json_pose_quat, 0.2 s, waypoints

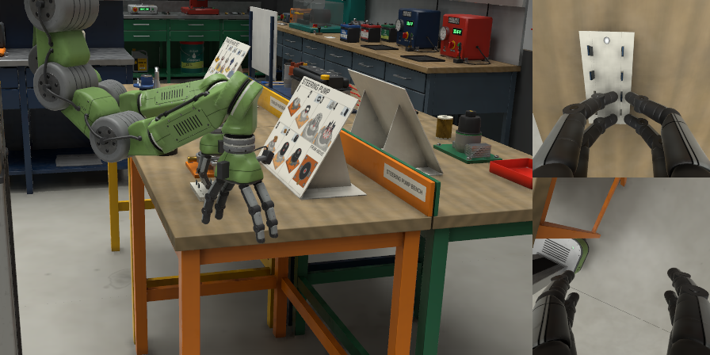R 385 -507 106, 1 0 -100, 52 -86 1, 126, tips 18 -74 147, 18 74 147, -18 74 147, -18 -74 147. L 461 -3 28, 0 0 -100, 100 -1 0, 9, tips 18 12 147, 18 -13 147, -18 -13 146, -18 12 147. Base. Camera 35 -1794 589, 29 92 -28, 96 -29 2
{"right": {"position": [0.385, -0.507, 0.106], "rotation": [0.002, 0.963, 0.268, 0.005], "gripper": 0.126, "thumb": [0.018, -0.074, 0.147], "index": [0.018, 0.074, 0.147], "middle": [-0.018, 0.074, 0.147], "ring": [-0.018, -0.074, 0.147]}, "left": {"position": [0.461, -0.003, 0.028], "rotation": [0.002, -0.710, -0.704, 0.001], "gripper": 0.009, "thumb": [0.018, 0.012, 0.147], "index": [0.018, -0.013, 0.147], "middle": [-0.018, -0.013, 0.146], "ring": [-0.018, 0.012, 0.147]}, "base": [0.000, 0.000, 0.000]}

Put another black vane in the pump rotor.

{"left": {"rotation": [0.000, -0.710, -0.705, 0.001], "gripper": 0.003, "thumb": [0.018, 0.007, 0.147], "index": [0.018, -0.008, 0.147], "middle": [-0.018, -0.009, 0.146], "ring": [-0.018, 0.007, 0.147]}}
